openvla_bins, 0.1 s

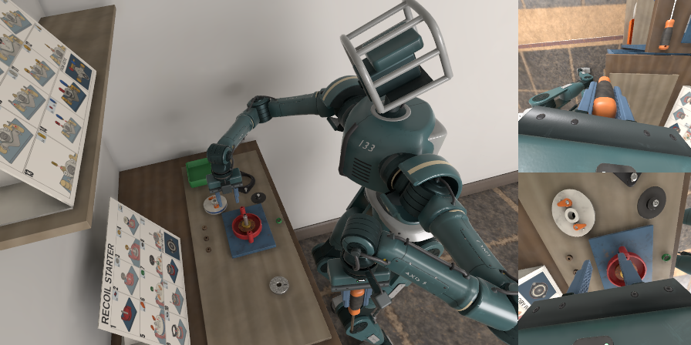R -106 98 1293, 9 74 67, 96 -23 13, 48. L 204 269 793, 12 76 64, -99 11 5, 29. Base. Camera 1030, -10 -74 -67

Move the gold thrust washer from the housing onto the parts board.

139 133 117 128 128 128 98 128 128 128 128 128 128 1 128 128 128
